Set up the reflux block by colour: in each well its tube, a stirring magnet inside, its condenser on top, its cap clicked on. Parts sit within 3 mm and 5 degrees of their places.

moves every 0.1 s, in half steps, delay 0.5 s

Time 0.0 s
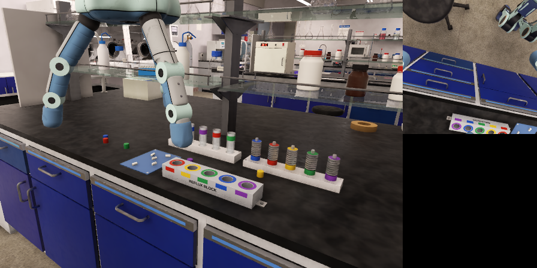C518 R483518323500600499435500576142t500418647i571541647m429541647e399435336

hold
B503499502
B511496506
B522493511
B533489517
B542486522
B549484526
B555482529
B559481531
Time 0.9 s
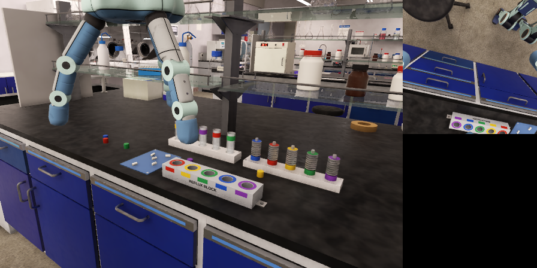C518 R485518325500600500434500575142t500418647i571541647m429541647e401435337

B562480532
B562480532
B560481531
B556482529
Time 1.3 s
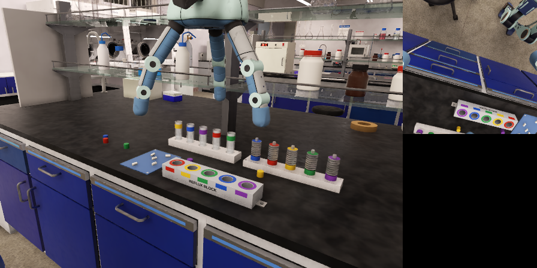C518 R505518340500600500429500570142t500418647i571541647m429541647e417435345

B550484526
B542486522
B533489518
B524492513
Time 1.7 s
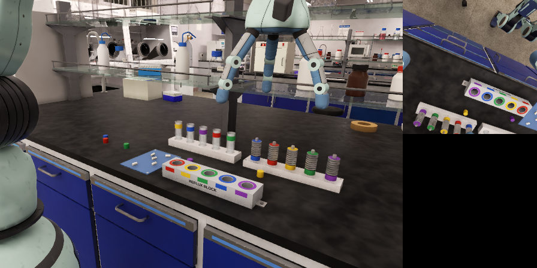C518 R530518364500600499422500563142t500418647i571541647m429541647e442435360

B513495508
hold
hold
hold
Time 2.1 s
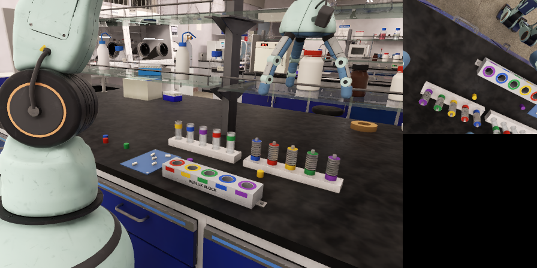C518 R548518385500600499418500557142t500418647i571541647m429541647e462435375

hold
hold
hold
hold
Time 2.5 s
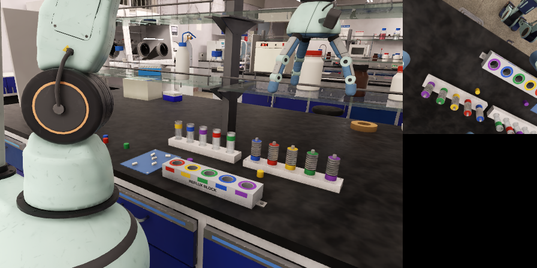C518 R552518390500600499417500555142t500418647i571541647m429541647e467435380

R492498514500504500500t500503500i497498500m503498500
R485498533500506500500t500512500i490494500m510494500
R472506558500508500500i490494500m510494500
R464520580500510500500t500510500i491495500m509495500
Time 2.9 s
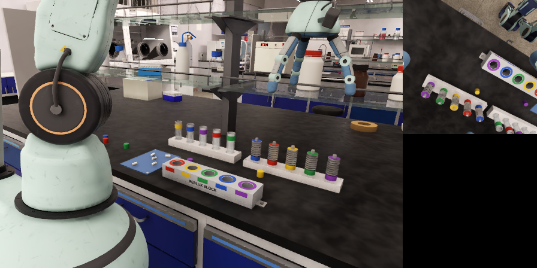C518 R552518390500600499417500555142t500418647i571541647m429541647e467435379

R457530591500510500500t500507499i491495499m509495499
R456534592502510501500t500506500i491495500m509495500
R457534591502512501500t500505500i490495500m510495500
R459536591502514501500t500506500i490494500m510494500
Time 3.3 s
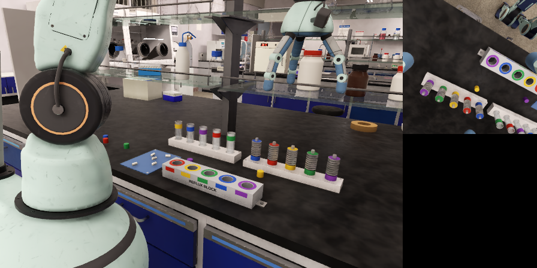C518 R549518395500600499418500558133t500425647i564537647m436537647e466435380

R460536589502514501500t500507500i490494500m510494500
R458538589502514501500t500508500i490494500m510494500
R457540591502514501500t500508500i490494500m510494500
R460538589502514501500t500508500i490494500m510494500
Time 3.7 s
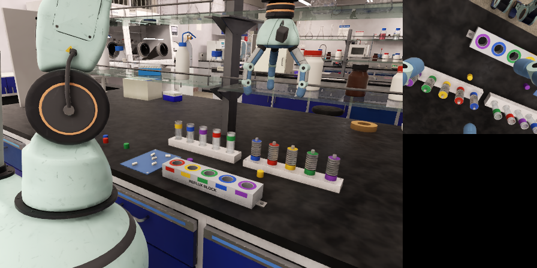C518 R540524415500600499423501564110t500435647i554531647m446531647e464435382

R459540591502514501500t500508500i490494500m510494500
R459540591502514501500t500508500i489494500m511494500
R460540589502514501500t500512500i495497500m505497500
R460540589502514501500t500512500i495497500m505497500
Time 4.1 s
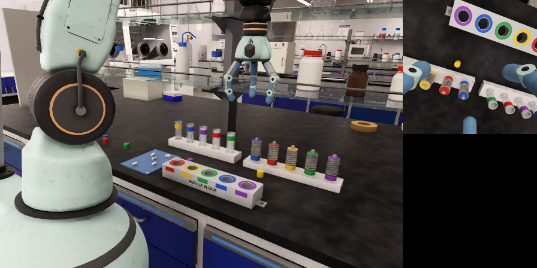C518 R531533435500600499431501572087t500443647i542524647m458524647e465436387

R460542589502514501500t500512500
R461542588502514501500t500502500i495497499m505497499
R460544589502512501500t500508497i487493495m513493495
R461544586502512501500t500503499i497498499m503498499
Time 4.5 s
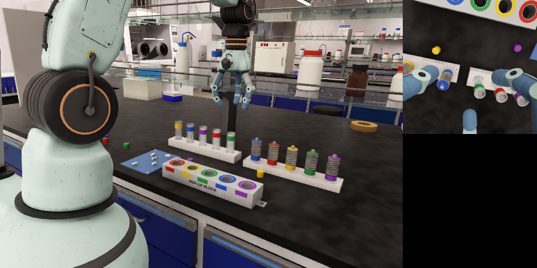C518 R522541455500600499439501579062t500453647i531518647m469518647e469439396

R462546584502510501500t500509498i493496497m507496497
R464548578502510501500t500501501i507504502m493504502
R474542559502508501500
R485530533502506501500
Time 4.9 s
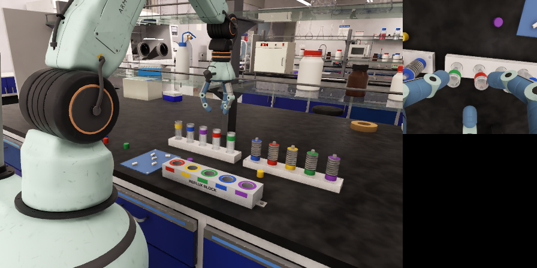C518 R513551475500600499448501585049t500464647i526515646m474515646e472446408

R493516512503504499500t500499501i503502501m497502501
R499504504
hold
hold
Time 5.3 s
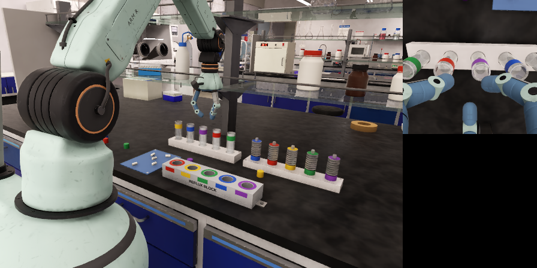C518 R505561493500600499455501589038t500470645i522513645m478513645e474456422

R499510493
R494520487
R493522484
R494524487
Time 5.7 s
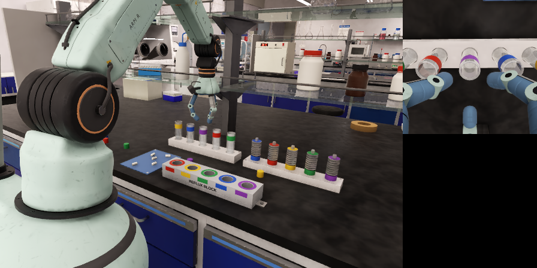C518 R504564496500600500457500590046t500469647i527516646m473516646e474459426

R497528492
R499530497
R500530500
R500530500t500505500i496498500m504498500
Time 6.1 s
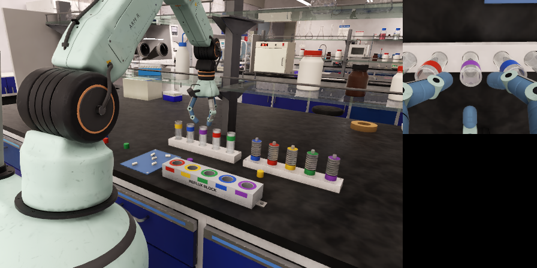C518 R503567494500600500457500590046t500469647i527516646m473516646e474458425

R500528500
R500524500t500505500
R500514500t500504500i496498500m504498500
Rt500505498i495497498m505497498
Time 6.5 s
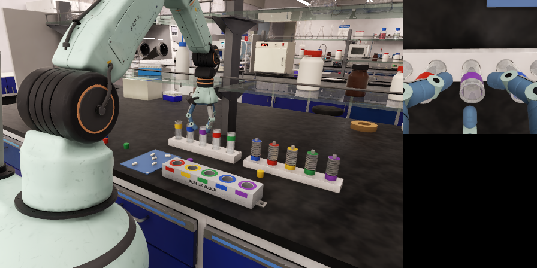C518 R503572493500600500457500590046t500469647i527516646m473516646e474460426

R500500500t500501500i498499500m502499500
Rt500505498i494496498m506496498
Rt500512496i486491494m514492494
Rt500520491i477486487m523487487
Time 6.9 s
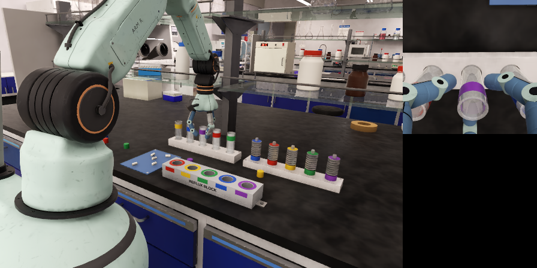C518 R503579493500600500457500590038t500474647i523514646m477514646e475462429

Rt500517492i480488488m520489488
Rt500511495i485492492m513492493
Rt500510495i485493492m511492493
Ri485493493m511492494
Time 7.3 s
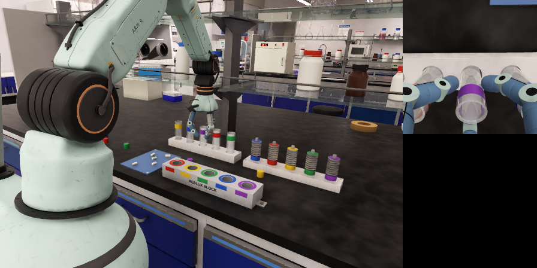C518 R503579493500600500457500590028t500478645i519511645m481511645e475463429

hold
hold
R500484500t500511495i485493492m513491493
R498464499
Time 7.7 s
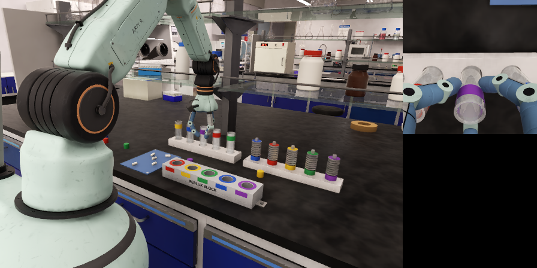C518 R503579493500600500457500590023t500481645i518510645m484510644e475463429

R495444496
R492434488t500513494i483491491m515491491
R480444468t500514493i482490490m517490490
R473464448
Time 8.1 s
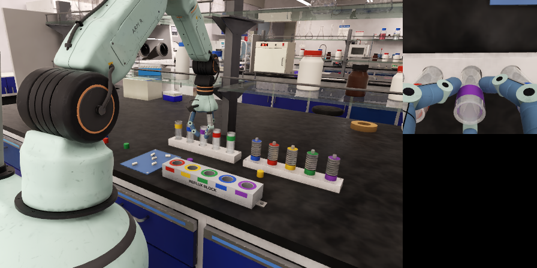C518 R503579493500600500457500590024t500481645i518510645m483510644e475463429

R486482428
R506494410
R524498402
R535496402
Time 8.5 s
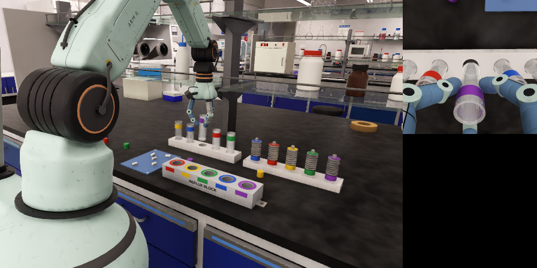C518 R501566491500600501457500590023t500481645i517510645m483510644e473457424

R539496402
R544496401
R546496402
R547496405t500514493i481490489m517489490
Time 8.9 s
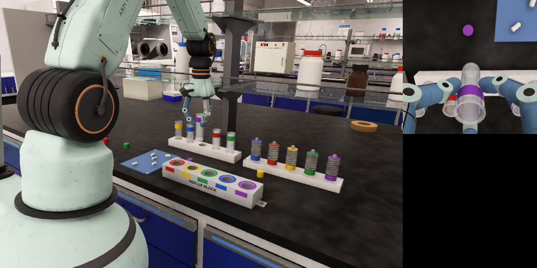C518 R500563474500600501457499590023t500481645i517510645m484510644e469447413

R549496405
R551498406
R551500406
R548502407
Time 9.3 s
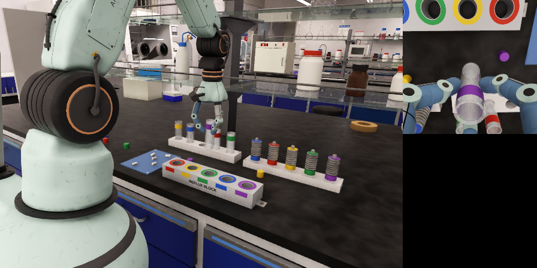C518 R509562452500600501457499590023t500481645i517510645m484510644e469441401

R548504407
R546510413
R534516436
R522518461
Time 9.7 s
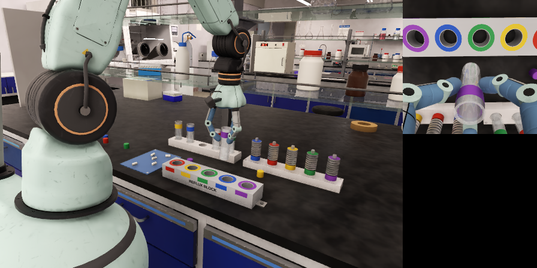C518 R519561430500600501457499590023t500481645i517510645m483510644e469438392

R509512482
hold
hold
hold
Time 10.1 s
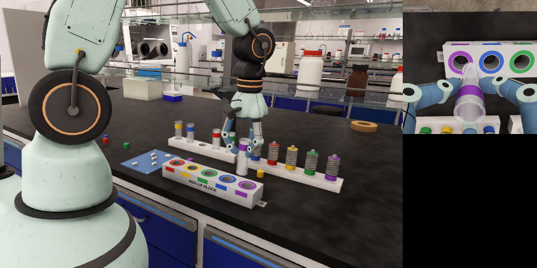C518 R529563411499600501457499590023t500481645i517510645m483510644e472438387

R504508506499500497500
R504516510497500497500
R504518512
R504518512499500497500
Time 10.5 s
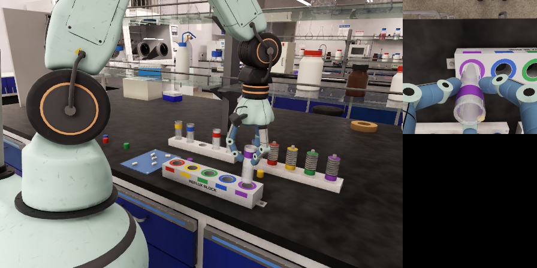C518 R530565407500600500457499590023t500481645i517510645m483510644e474438387

R501524507
R499530502
R500532500
R501532498
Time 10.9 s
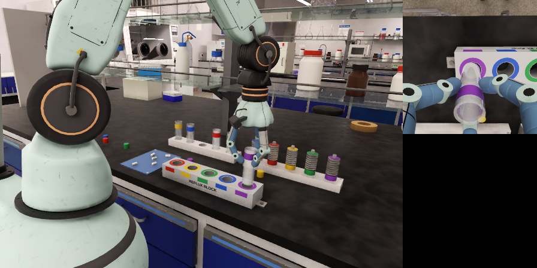C518 R531567408501600499457501590023t500481645i517510645m483510644e475439388

R501524498
R502512501
R500504500
hold
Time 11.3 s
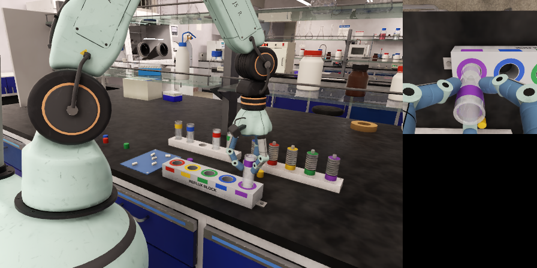C518 R531573410502600499456502590023t500481645i517510645m483510644e479441390

R502504501t500515493i480491489m517488490
hold
R500500500
hold
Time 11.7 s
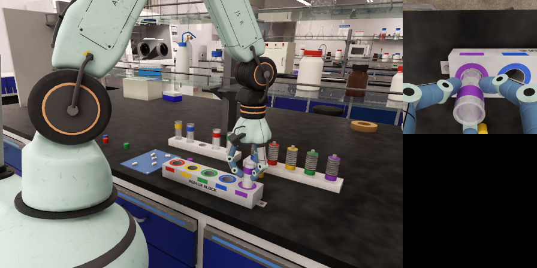C518 R531577410502600499456502590023t500481645i517510644m484510644e483443392

hold
hold
R500500500
hold
hold
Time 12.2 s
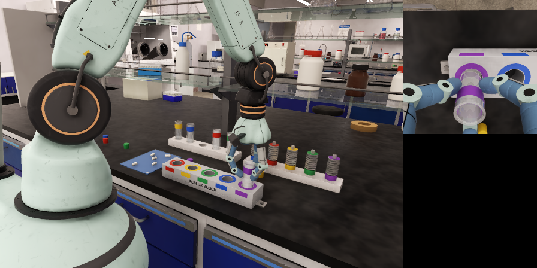C518 R531577410502600499456502590023t500481645i517510644m484510644e483443392

hold
Rt500514493i482490490m517490490
Rt500507497i491495496m509495496
Rt500499500i500500501m500500501
Rt500498500i502501500m498501500
Rt500497500i502502500m497501500
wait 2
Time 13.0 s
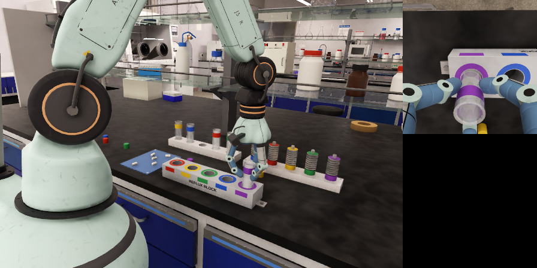C518 R531577410502600499456502590023t500481645i517511644m483510644e483443392

hold
Rt500498501i502500501m498501501
Rt500496501i503501501m497502501
Ri503501501
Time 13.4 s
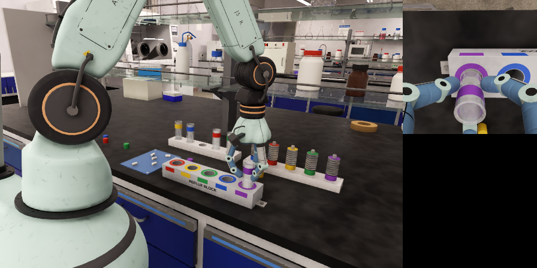C518 R531577410502600499456502590029t500478645i520512645m481511645e483443392

Rt500497501m497502501
Ri502501501
Rt500498501i503501501m498501501
R500492500t500498500m498501500
R502478501t500498500i502501500
R501464498m499501500
R500452500
R494446515
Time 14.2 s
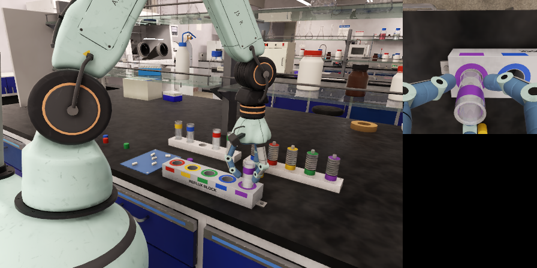C518 R531577410502600499456502590038t500473646i523514646m476514646e483443392

R483448536
R472458560
R464470580
R458480593501500503500
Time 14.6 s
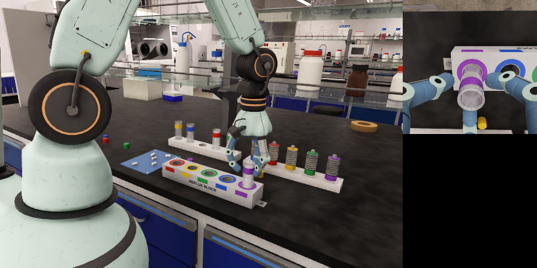C518 R531571410502600499457502590042t500471647i525515647m475514646e479441390

R456488594
R456492592
R455496596
R455498596
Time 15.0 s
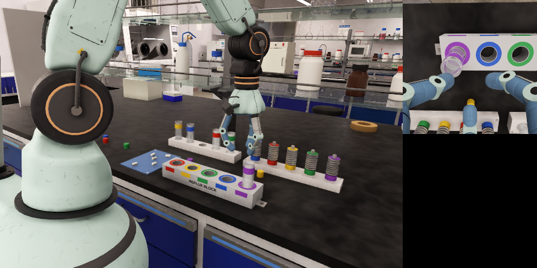C518 R527561419503600498457503590043t500471647i525515647m475515646e471438389

R457498597
R458500595503500503500
R458502593
R458504595
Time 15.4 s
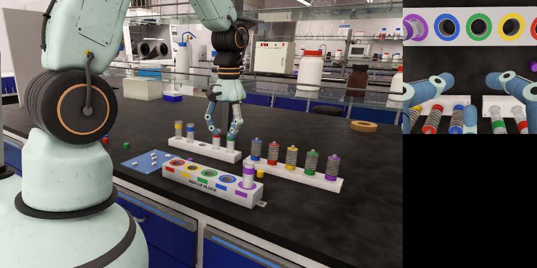C518 R518558440502600498457502590043t500471647i525515647m475515646e469439393

R456504594
R456508594
R458510593
R459516591
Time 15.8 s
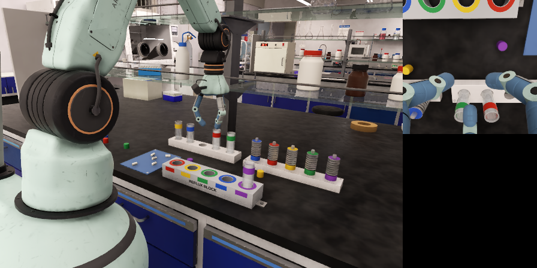C518 R508558462501600499457502590043t500471647i525515647m475515646e469442402

R461524588501500503500
R467530571
R481530542
R493522517
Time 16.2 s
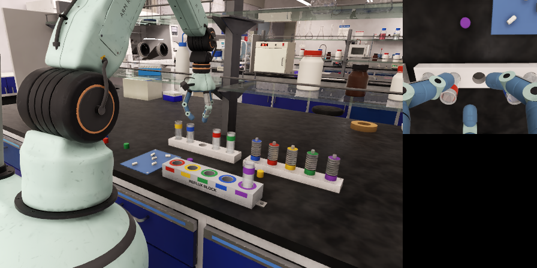C518 R498559483501600499457501590043t500471647i525515647m475515646e469448414

R499510504
hold
hold
R502508501
